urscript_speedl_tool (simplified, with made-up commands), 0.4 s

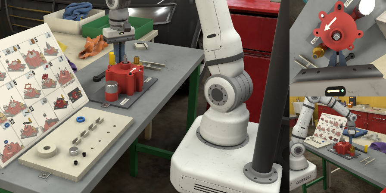R -90 475 1291, 0 100 0, -88 0 -47, 8. Camera 558, 1 44 90, 100 -1 0

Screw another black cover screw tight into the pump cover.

speedl(in_tool([0.000, 0.000, 0.000, 0.00, 0.01, 2.06]), a=5)
rq_move(255)
